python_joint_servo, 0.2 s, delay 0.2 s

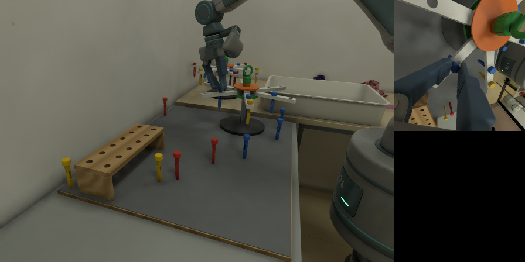R joints 25 40 79 0 77 -88, 548 -241 187, -25 12 -96, -85 44 28, 17. Torso joints 142. Base. Camera 485 648 409, 15 -90 -41, -98 -18 3
arm.servo_j([0.438, 0.695, 1.382, 0.004, 1.347, -1.530])
arm.gripper.move(0.017)
torso.move(0.142)
base.move(0.000, 0.000, 0.000)

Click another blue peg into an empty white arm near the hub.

arm.servo_j([0.438, 0.716, 1.397, 0.005, 1.309, -1.530])
arm.gripper.move(0.008)
